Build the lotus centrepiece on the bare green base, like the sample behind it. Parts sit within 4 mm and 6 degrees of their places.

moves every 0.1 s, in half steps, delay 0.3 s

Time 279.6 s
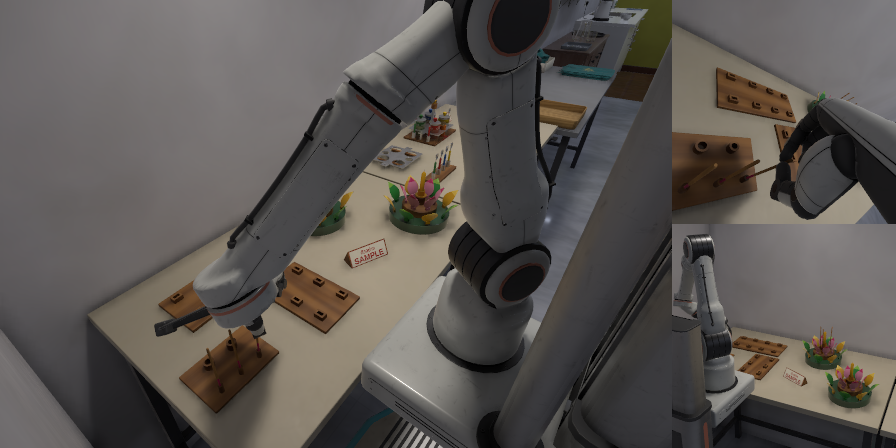C535 R460645373510598514470490595000t524553654i526576656m510562594r486559584l469558576e538511355

R497494501500500496500
R497488501
R499484502
R502482501
R502486501
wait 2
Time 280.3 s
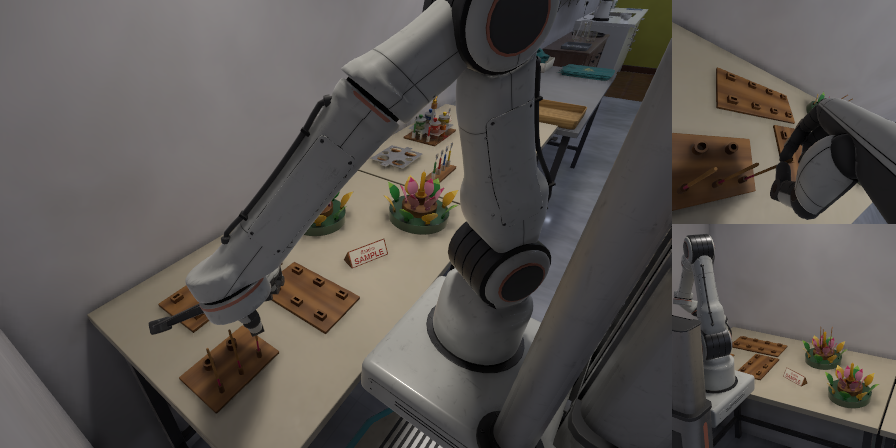C535 R459643373512598514470490595000t524553654i526576656m510562594r486559584l469558576e538511355

hold
R502484501
R502468501
R503446504500502500500
R507434508
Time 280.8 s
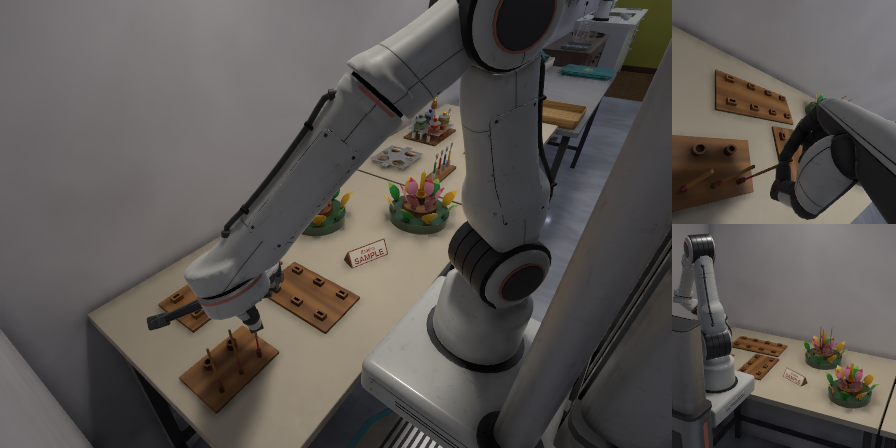C535 R459641373512598514470490595000t524553654i526576656m510562594r486559584l469558576e539511355

R518422521499508497500
R531418539499516497500
R543430559500524500500
R556450575503530499500
R566470585503534499500
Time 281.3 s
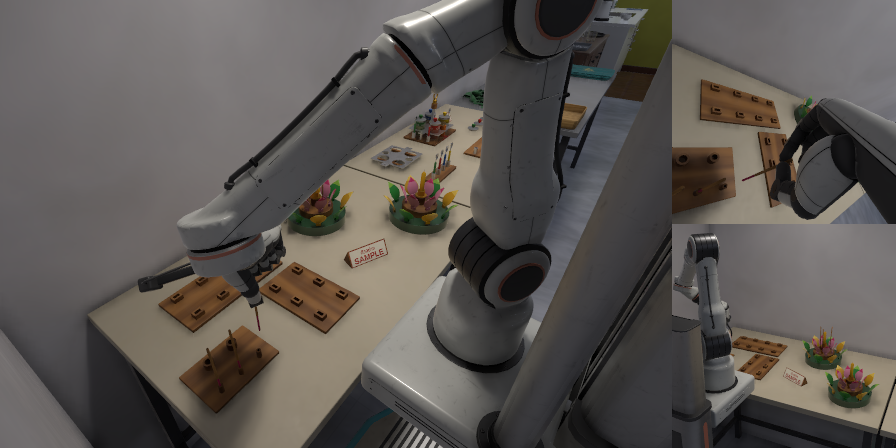C535 R463622377514598513476491597000t524553654i526576656m510562594r486559584l469558576e553508360

R570484591501538498500
R572494595502538496500
R573498597504538497500
R573500597504540497500
R576500596504540497500
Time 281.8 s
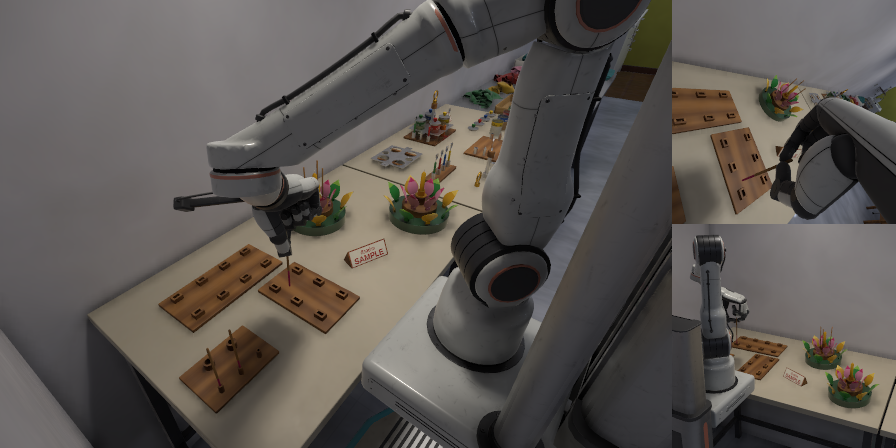C535 R478615397516598508504492600000t524553654i526576656m510562594r486559584l469558576e563507362

R576502596504538497500
R574500596504538497500
R574500596505538496500
R573502597505540496500
R575502598505540496500
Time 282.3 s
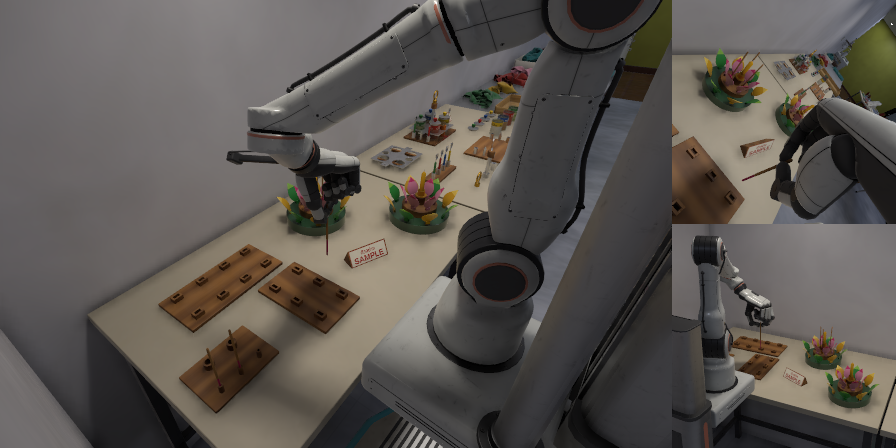C535 R497615422518598501538492592000t524553654i526576656m510562594r486559584l469558576e566507361

R574500596505538496500
R576500596504538497500
R576500596504538497500
R576500596504538497500
R576500596505538496500
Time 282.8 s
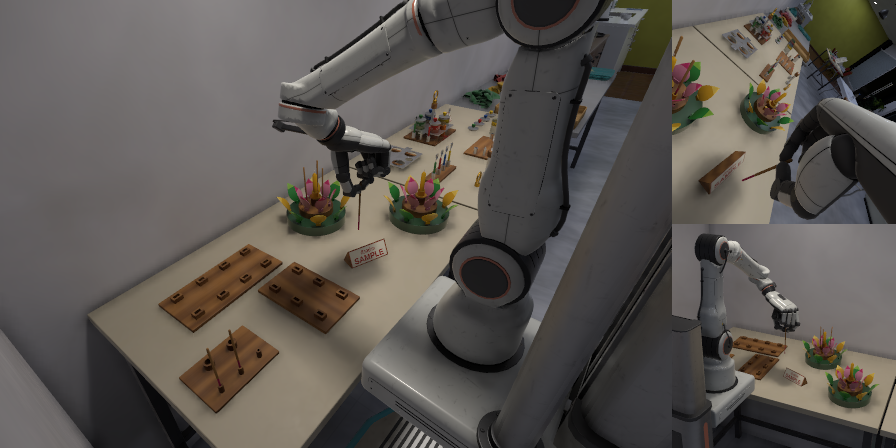C535 R516614447519598494568491573000t525553654i526576656m510562594r486559584l469558576e558507365

R574502596503538495500
R574502596502538496500
R576502596504538497500
R577502595504538497500
R576502592502538496500
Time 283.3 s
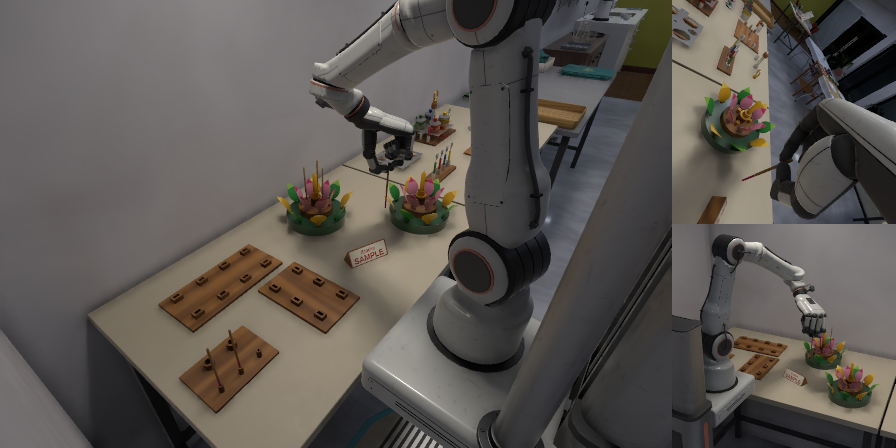C535 R535614473517598488589490544000t525553654i526576656m510562594r486559584l469558576e550510381

R576502592502538496500
R571506587501534498500
R567510583501532498500
R561520573503530499500
R550528560504524497500
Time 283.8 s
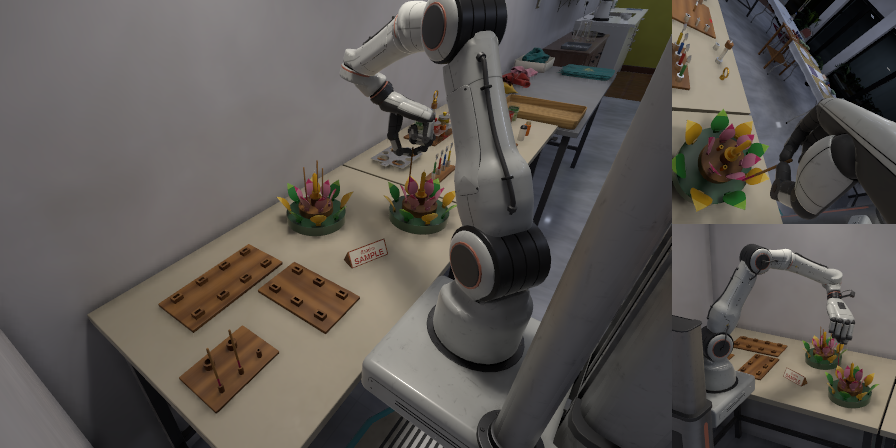C535 R555615498512598483599489510000t525553654i526576656m510562594r486559584l469558576e547520406

R531534536502514496500
R511532513
R501518498503500499500
R500504496
hold
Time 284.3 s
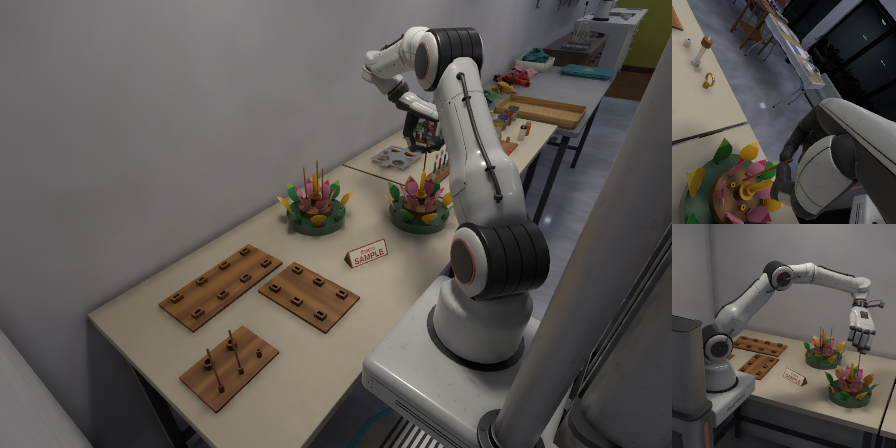C535 R567622514509597480599488488000t525554654i526576656m510562594r486559584l469558576e549537427

hold
R499498497
hold
R498498495
hold
R498498495
hold
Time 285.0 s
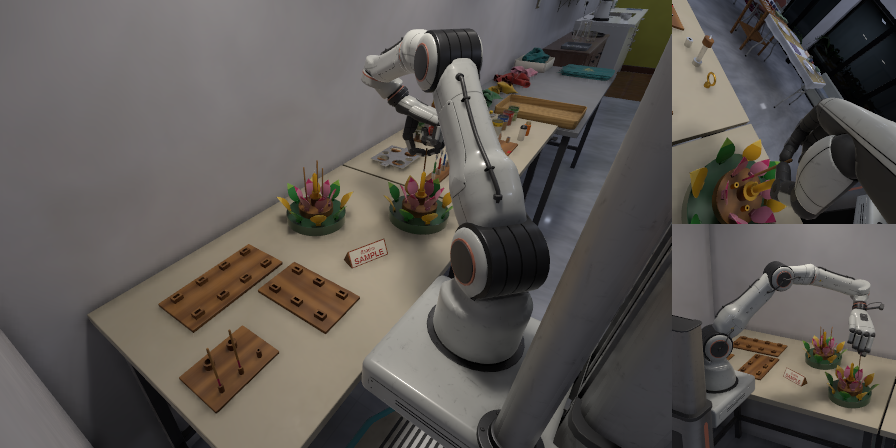C535 R567623514509598481599488488000t525554654i526576656m510562594r486559584l469558576e549537427

hold
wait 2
R502504496501500503500
R502508496
R502510496
R499508497502500501500
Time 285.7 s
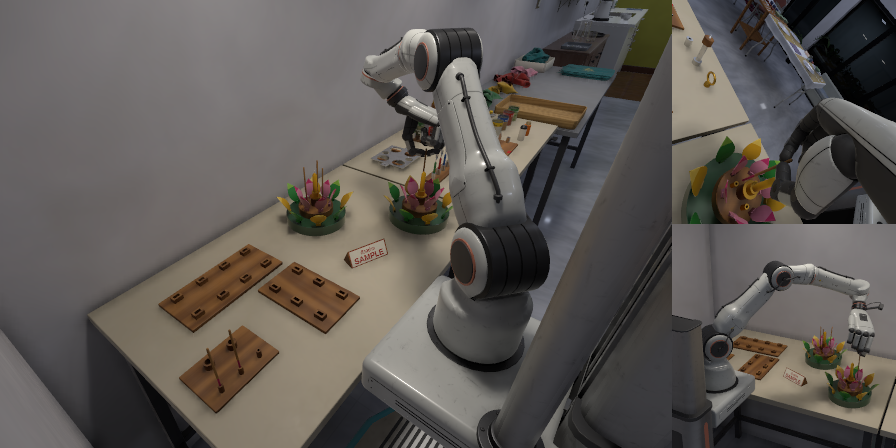C535 R567623513510598481599488489000t525554654i526576656m510562594r486559584l469558576e549537427

R499508497
R501506498
R501506498
R501504498
R500504496
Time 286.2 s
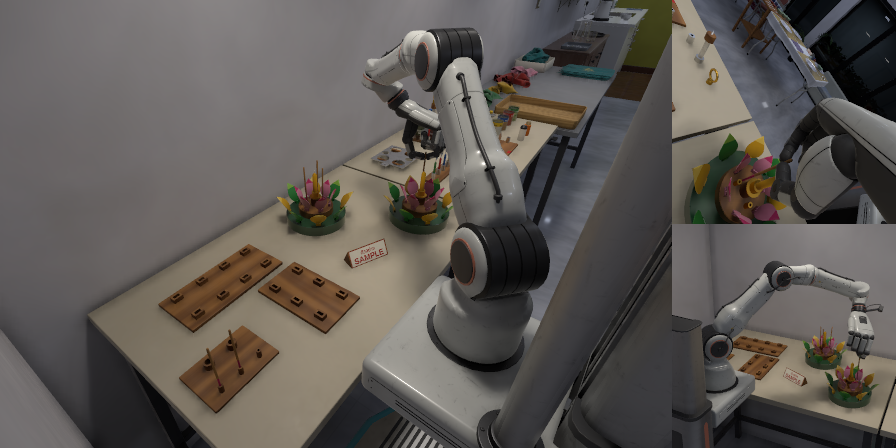C535 R567626513508598481599490488000t525554654i526576656m510562594r486559584l469558576e549537427

hold
R499500497
R501500498
hold
R502500496
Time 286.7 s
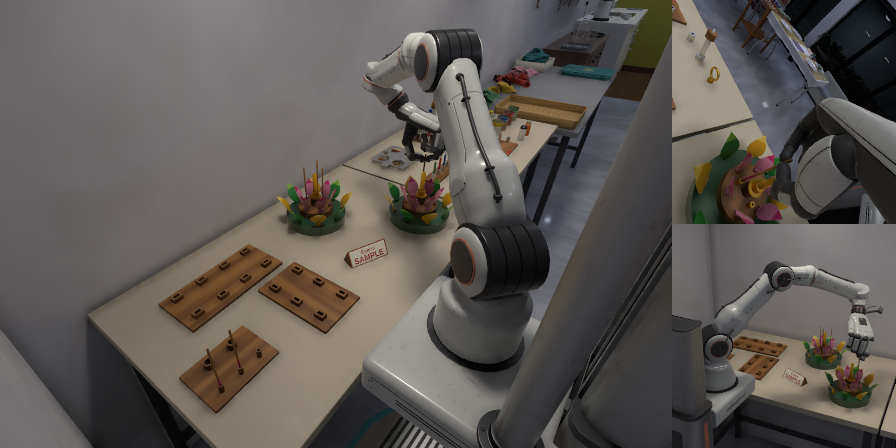C535 R567628513508598481599490488000t525554654i526576656m510562594r486559584l469558576e549537427

R499502497
R499502497
R499502497
R502502496
R502506496
